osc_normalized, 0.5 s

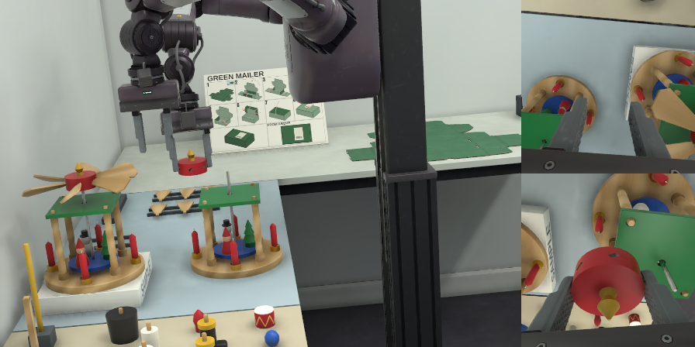R 371 80 229, -4 25 -97, -98 -19 -1, 63. L 421 269 322, 0 0 -100, 100 -1 0, 40. Base. Camera 234 1754 649, -1 -96 -26, -100 3 -9

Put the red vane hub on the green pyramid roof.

[-0.281, 0.229, 0.051, -0.005, 0.011, 0.063, 0.05, -0.001, 0.002, 0.000, 0.000, 0.000, 0.000, 0.27, 0.000, 0.000, 0.000]
